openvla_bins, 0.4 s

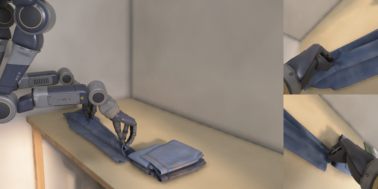R -70 177 1199, 0 97 23, 80 -14 59, 0, tips 13 47 124, 23 49 125, 2 53 126, -13 47 121, -28 49 109. L -251 111 1528, -4 97 23, -80 11 -59, 0, tips 15 -39 125, 22 -52 126, 5 -51 126, -13 -47 122, -28 -49 109. Base. Camera 533, 1 -97 -24

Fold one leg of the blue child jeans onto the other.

129 126 128 131 128 129 1 128 128 128 128 128 128 128 128 128 128 128 128 128 128 128 126 125 125 130 129 125 0 128 128 128 128 128 128 128 128 128 128 128 128 128 128 128 128 128 128
